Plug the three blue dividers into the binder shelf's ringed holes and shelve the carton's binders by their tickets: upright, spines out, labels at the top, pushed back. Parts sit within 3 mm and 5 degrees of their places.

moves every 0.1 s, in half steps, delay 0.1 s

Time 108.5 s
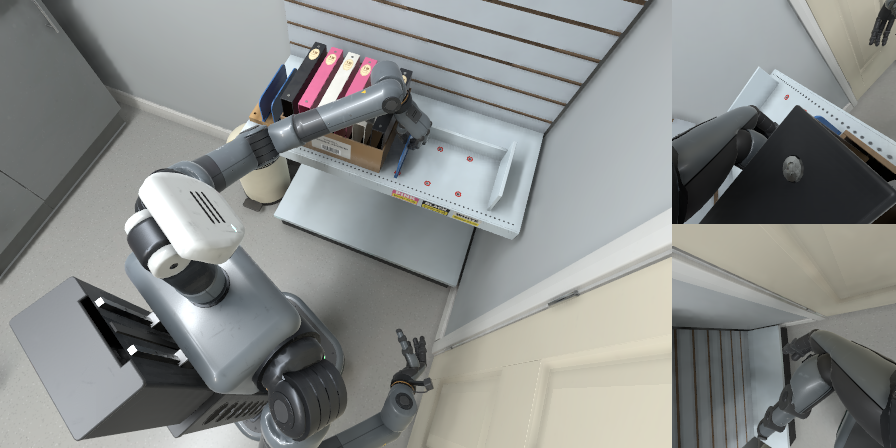C565 R551784291491516598559580492096t517487622i529606623m506607625r482607621e466721214 L550721417502598519414492550003t518465623i524444624m506446625r487449621e449696394

L497432496504500496500t499503500r499491500
L496412491508500493500i500498500m500497500
L494398490510500489500
L487396494511500488500
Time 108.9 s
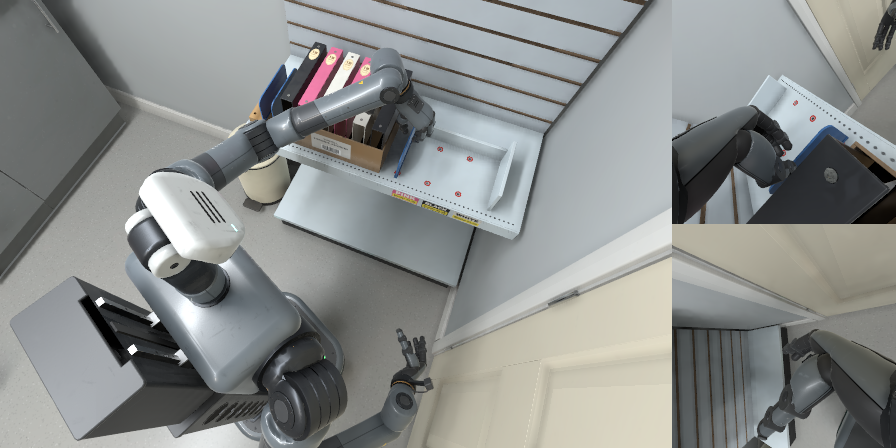C565 R551784291491516598559580492096t517487622i529606623m506607625r482607621e466721214 L549708416505597522414493550016t517469623i525437625m506437625r486439620e449693396

L467406503511500488500
L443422516512500486500i500500501
L420450529511500488500
L407478538510500489500
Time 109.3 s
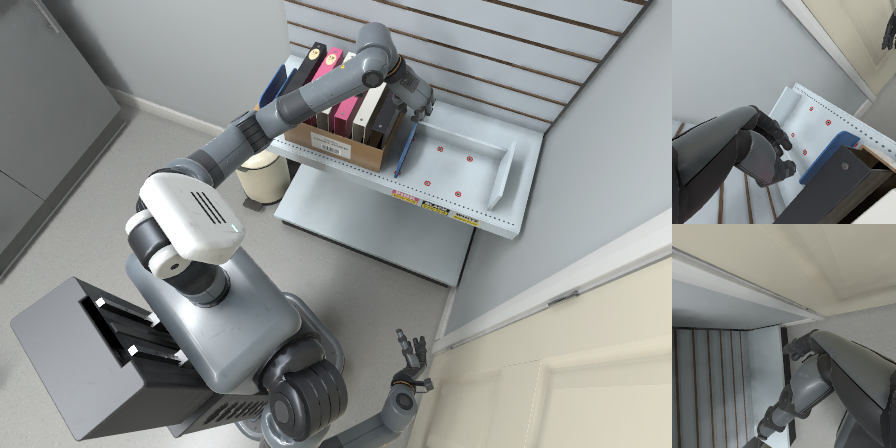C565 R551784291491516598559580492096t517487622i529606623m506607625r482607621e466721214 L543687417515594531413497549015t517469623i525437624m506437625r486438621e444690400

L402496544510500489500
L399502545509500491500
L400502544509500491500
L402502544509500491500
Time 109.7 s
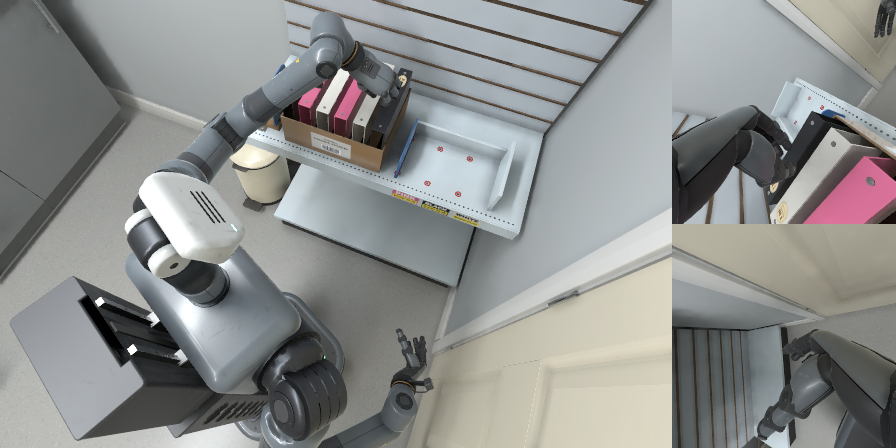C565 R551784291491516598559580492096t517487622i529606623m506607625r482607621e466721214 L522684426522590538413501549015t517469623i525438625m506437625r486438621e426696402

L401502546509500491500e423528484
L399502545509500491500
L400502544509500491500
L402502544509500491500
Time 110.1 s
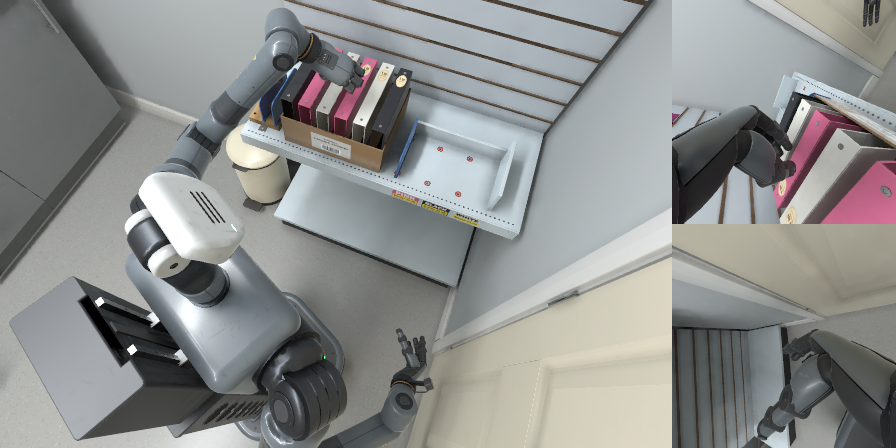C565 R551784291491516598559580492096t517487622i529606623m506607625r482607621e466721214 L501684435529585544413504550015t517469623i525438625m506437625r486438621e408701399

L402502544509498491500
L402502544509498491500
L402502544509500491500e460520469
L402504544509500491500e468520470
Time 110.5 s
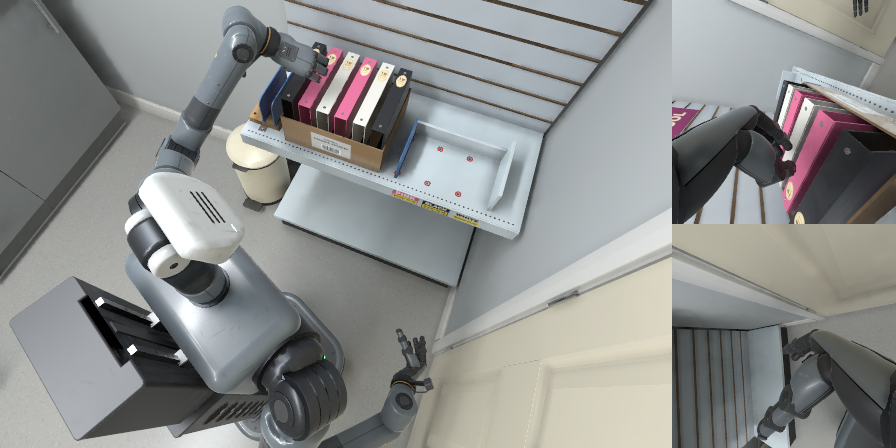C565 R551784291491516598559580492096t517487622i529606623m506607625r482607621e466721214 L480684445535579550413507550015t517469623i525438625m506437625r486438621e395706393

L402506544509498491500
L404508544509498491500
L410518540511500492500
L419536536513500491500
